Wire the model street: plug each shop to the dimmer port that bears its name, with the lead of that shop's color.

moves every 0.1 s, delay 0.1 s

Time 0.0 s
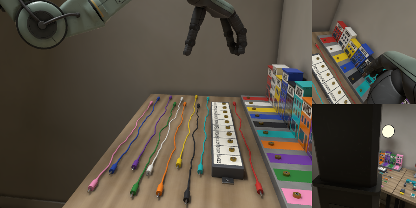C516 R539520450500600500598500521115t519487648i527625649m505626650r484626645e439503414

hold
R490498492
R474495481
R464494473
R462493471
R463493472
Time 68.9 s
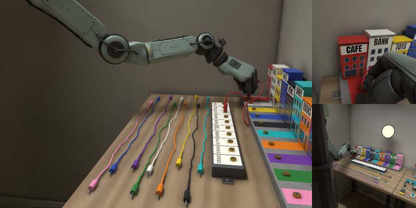C516 R593568530540585535570496429000t519542649i522567650m508552587r487549577e464524503

R500501499i504475489m500500496r500500497
R500501499i501475488m500500496r500500497
R501502499i502474488m500500496r500500497
Rm500500496r500501497
R500503499
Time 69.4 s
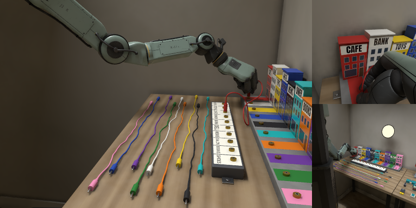C516 R593568530540585535570497429000t518543648i522567650m508552581r487549572e464524503

Rm500500497r500501497
hold
Rm500501498r500501498
R500504499
R500507499m500501498r500502499
R500511499
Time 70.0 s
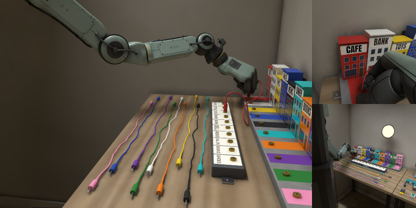C516 R593568530540585535570496429000t518543648i522567650m508553577r487551568e464524503

R499515500
R499517500
R499516499
R499515499
hold
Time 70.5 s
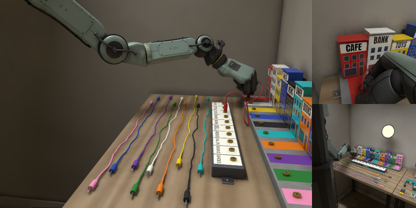C516 R593569529541584536570496429000t520543649i522567650m508554575r487552568e464524503

hold
R500509499
R500504500
R500504500
hold
R500504499
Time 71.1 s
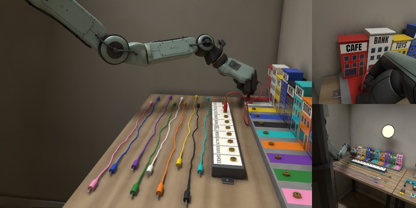C516 R593569530540585535570496429000t519543649i522567650m508554575r487552568e464524503

hold
Rt503521492i504480492
R500502500t501507498i501493498
R499499499t500499500i499500500
R495492494i499501500
R489485487
R483477477500501500500t500499500i500501500
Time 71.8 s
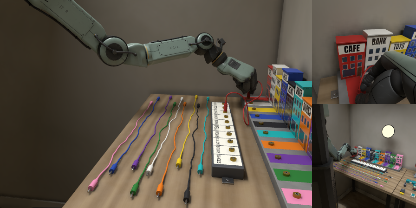C516 R591567528540585535570496429000t519541649i522568650m508554575r487552568e463526502

R479475468t500497500i499505500m500499505r500498504
R477478459500501501500t500495500i499507500r500499506
R475481450500502501500i499506500m500499509r500499506
R473486444m500500506r500499506
R472490442500501501500m500500503r500498505
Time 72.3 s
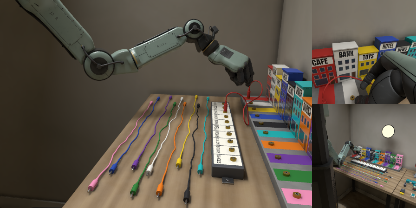C516 R579555506540585534568497427007t519537649i521575650m508552583r487550574e453536493

R473494441500502501500m499500503r500498505
R473498441500502501500
R473500441500502501500m500500503
R473500441500503501500m500500503
R473502441500503501500
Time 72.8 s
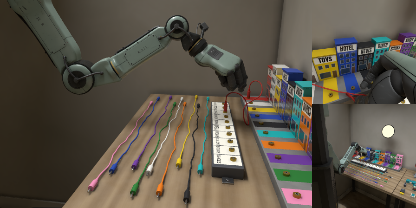C516 R563553473540585532566498425008t519537649i521576650m508552587r487548580e441544480

R473504441500502501500
R473504442500502501500
R473504442500502501500
R473506442500502502500
R473506442500503501500
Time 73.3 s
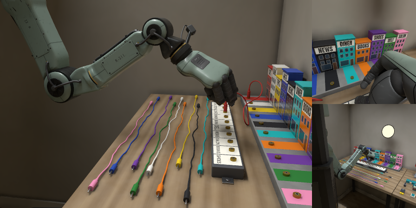C516 R547555441540586531563499422008t519537649i521576650m508552589r487548580e431548469

R474507443499503501500
R473509443499502501500
R473511442500502501500
R474514443500502501500
R478521451
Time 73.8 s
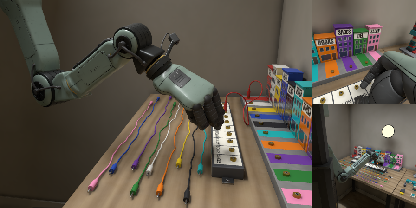C516 R531560408540586530560500420008t519537649i521576650m508552589r487548580e424549460

R482529463
R489523479499501500500
R496510493
hold
hold
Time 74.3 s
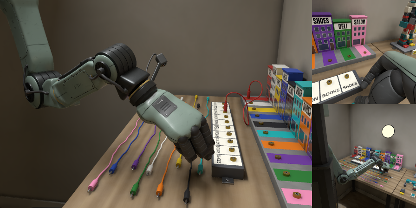C516 R525569394541587529559500419008t519537649i521576650m508552589r487548580e421549456

hold
hold
R501507500500499500500t500502500i500497500
R502514500501498500500t500505500i500495500
R501516500i501495500
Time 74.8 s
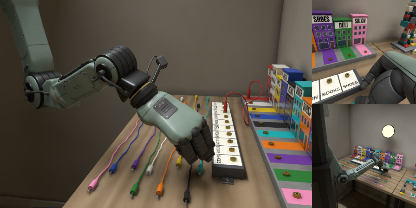C516 R525572395540587530560500420007t519538649i521575650m508552589r487548580e421549456

R500514500t500505500i501495500
R499512501t500504499i501495499
R500508498t501515495i502485494m500500497r500501497
R502504488t500499500i500499500m500500501r500501500
R503502475t500504499i500497499m500500499r500500499
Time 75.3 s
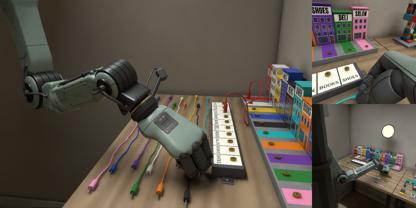C516 R525578394540586531560500420000t520547647i523564648m508552588r487549578e420549456

R505503460t500501500m500500499r500500499
R506502450m500500497r500500497
R505502454t499504499m500500497
R505499464r500500498
R502495481t499503499i500498500m500500498r500500498
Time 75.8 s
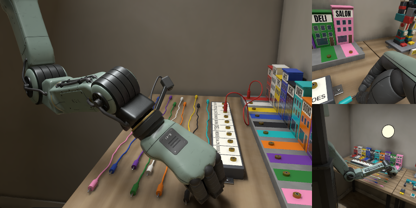C516 R528578372540586531560501420000t520547647i522564648m508552586r487549576e427542442

R500490494t500504499i500497499m500500498r500501498
R500481500t501505499i501495499m500500497r500501497
R500475501499500500500t499496502i499505502m500500503r500499505
R500483500m500502504r500499506
Ri499505501
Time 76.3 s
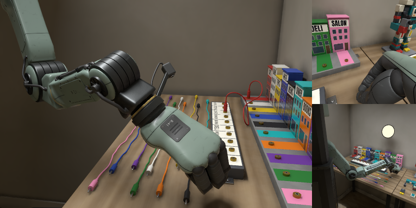C516 R528570369540587530560500420000t520546648i522565650m508552585r487549576e429539438

Rt500499500m500500504
hold
hold
hold
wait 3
R501490505497496502500
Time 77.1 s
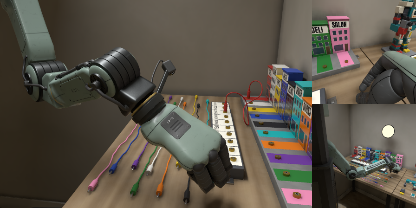C516 R528570369540587530560500420000t519544649i522569650m508553590r487549580e429539438

R502482510493492503500
R502486511489487505500
R502496510486484508500
R504499510484482508500
R503500510485482508500
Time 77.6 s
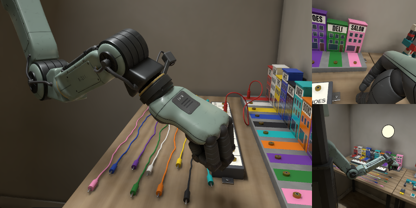C516 R528565373525595520576493436000t519544649i522569650m508553590r487549580e432538438

R502500510485483508500
R502500510485483508500
R502501510485482508500
R503501510485482508500
R502501511485483508500
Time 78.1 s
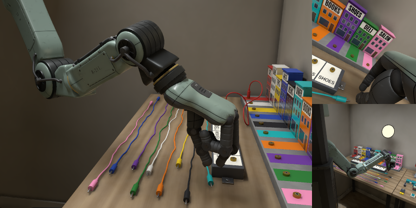C516 R529565377507600496594492468000t519544649i522569650m508553590r487549580e435538441

R501502512485483508500
R501507515488486506500
R501512517492490504500
R500509511496495502500
R500503503
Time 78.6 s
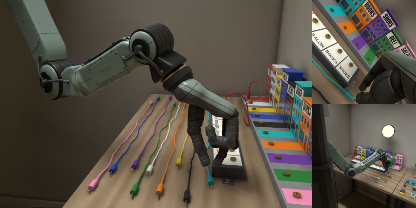C516 R529569384499597474600500494000t519544649i522569650m508553590r487549580e436540446

hold
hold
R500507499500501500500
R500514499
R500516500
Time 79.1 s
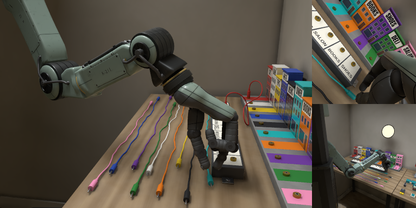C516 R529571384498597474600500494000t519544649i522569650m508553590r487549580e436540447

R500514500
R500511500
R500509499
R499505493
R497501485
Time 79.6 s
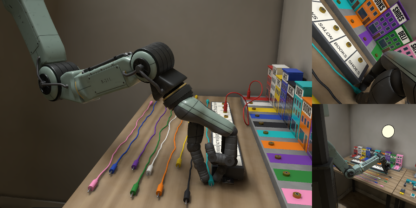C516 R529578383499597474600500494000t519543649i522569650m508553590r487549580e435541448

R496501478
R496501474
R496501475
R496500479i500499500
R497497487
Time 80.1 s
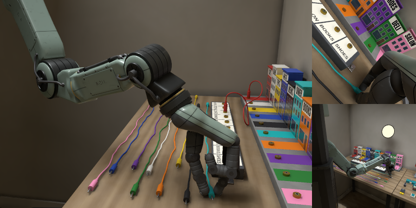C516 R527578371499597474600500494000t519543649i522569650m508553590r487549580e436538441

R500491496
R501481500
R500475501
R500483500
R500495500
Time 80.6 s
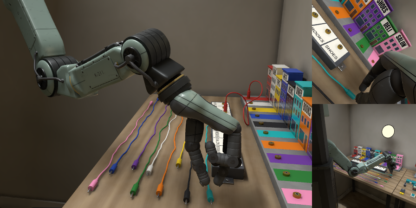C516 R527570369499597474600499494000t519543649i522568650m508553590r487549580e437536439

hold
hold
R500493502494501500500t500499500i500502500
R500487503487501500500t500495500i499505500
R500490506482501500500t500493500i499507500
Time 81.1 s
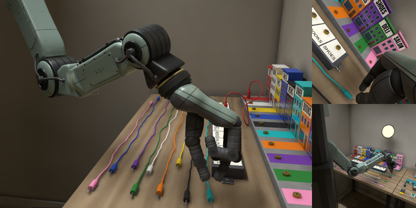C516 R527567369498595468600499493000t519543649i522569650m508553590r487549580e437537440

R500496506479501500500i499506500
R500502507477501500500
R500506507477501499500
R500508507477501499500
R500508507478501499500
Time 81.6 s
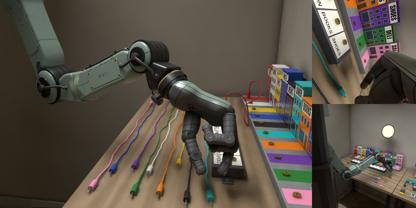C516 R527566371498574433600496492008t519537649i521576650m508553590r487549580e431545454

R500512507480500500500
R500516505484500500500
R500511503491500500500
hold
hold
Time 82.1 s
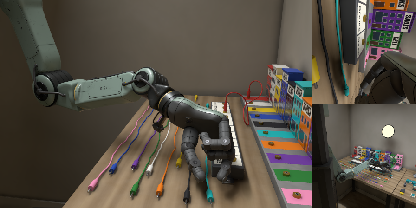C516 R527571373497553415600494493008t519537649i521576650m508553590r487549580e424550463

hold
R499512500
R499523500500499499500
R499523500
R499517500
R500509500
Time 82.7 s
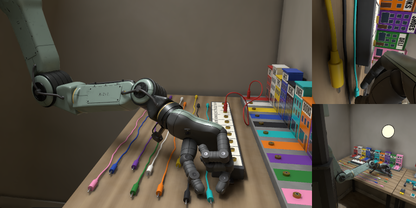C516 R527578373498553415600493493008t519537649i521576650m508553590r487549580e423550464

R500504500
Rt503499500
Rt504499500
Rt503503500i500499500
Rt503505500i501496500
hold
Rt503505500i501495500
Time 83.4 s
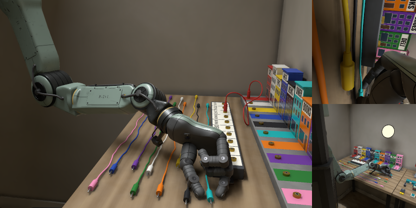C516 R527580373499553415600493494007t517537649i521575650m508553590r487549580e423550464

Rt503505500i501494500
Rt502504500i501493499
Rt502505500i501492499
Rt502505500i501492499
Rt502500500i501494499
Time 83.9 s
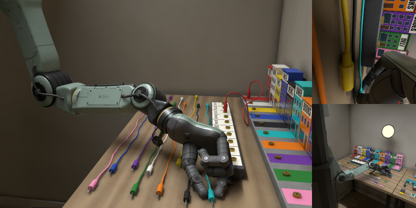C516 R527580373499553415599492494000t518543649i521572651m508553590r487549580e423550464

Rt502505498i501492497m500500499r500500499
Rt503511496i503486495m500499496r500500496
Rt503516495i503482494
R498503500i503482494m500500496r500500496
R499496500m500500496r500500497
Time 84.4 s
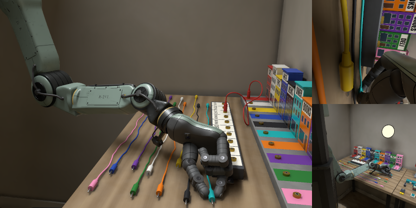C516 R527580373499552415599492494000t518545648i521570651m508552587r487549576e423550464

R500486501502501501500m500500496r500500497
R503471504507503498500t502512496i502486495m500500496r500500497
R506460508513505495500t502507498i502490497m500500496r500501497
R510458515518506493500i502491497m500500496r500501497
R515461521521507492500t502509497i502490496m500500496r500501497
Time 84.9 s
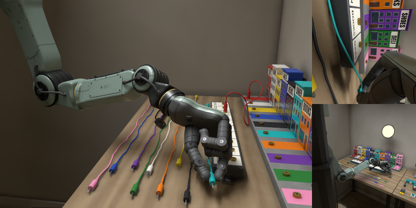C516 R528569375497561421599490489000t518544648i521569651m508552581r487549572e426549463

R518468526522508492500t502511497i502488496
R519474529523508492500t502513496i502487496m500501498r500501498
R519479529523508492500t502514495i502486495r500502499
R519483529522508492500t502516495i502484494m500501499
R518487529522508492500
